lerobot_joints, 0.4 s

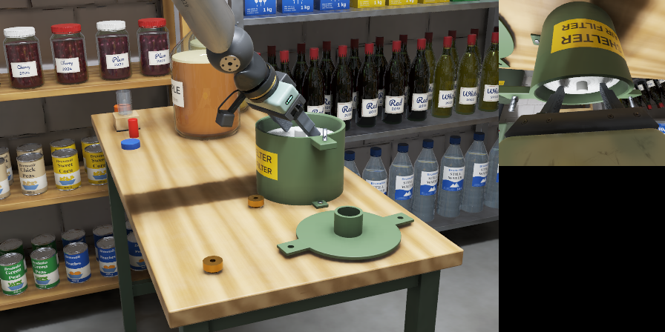R joints 1 47 17 99 31 -8 -44, 710 151 119, 64 20 -74, -30 95 0, 68. Torso joints 492. Camera 271 -858 462, 30 89 -35, 94 -33 -2
{"j1.pos": 0.9, "j2.pos": 47.4, "j3.pos": 16.6, "j4.pos": 98.9, "j5.pos": 30.7, "j6.pos": -8.2, "j7.pos": -43.7, "grip.pos": 62, "t1.pos": 492.1}

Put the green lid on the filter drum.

{"j1.pos": -8.9, "j2.pos": 37.5, "j3.pos": 2.1, "j4.pos": 105.2, "j5.pos": 40.7, "j6.pos": -3.1, "j7.pos": -38.8, "grip.pos": 62, "t1.pos": 492.0}
